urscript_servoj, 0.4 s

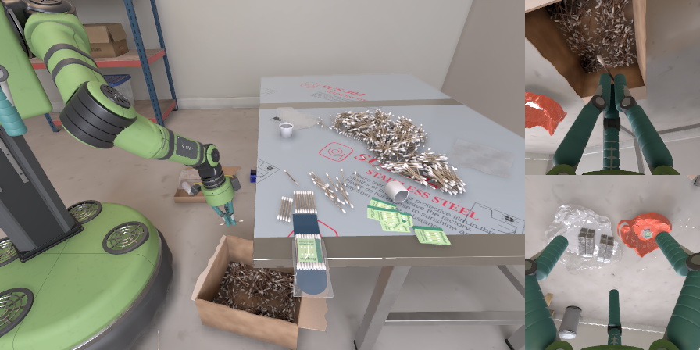R joints 113 8 -93 61 -70 101 -126, 530 -22 786, 0 0 -100, 0 100 0, 102. L joints 71 -15 132 100 140 50 105, 361 384 310, 20 10 -97, -63 77 -5, 6. Torso joints 377. Camera 826 19 881, -55 61 -57, 76 65 -3
servoj([1.9691, 0.1381, -1.6179, 1.0595, -1.2269, 1.7674, -2.1929]) # right
rq_move(0) # right
servoj([1.2365, -0.2658, 2.2975, 1.7487, 2.4493, 0.8685, 1.8244]) # left
rq_move(240) # left
set_torso([0.377])

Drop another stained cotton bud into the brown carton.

servoj([1.9690, 0.1372, -1.6181, 1.0583, -1.2267, 1.7681, -2.1931]) # right
servoj([0.9677, -0.1554, 2.3170, 1.2568, 2.5626, 0.6375, 1.8466]) # left
rq_move(254) # left
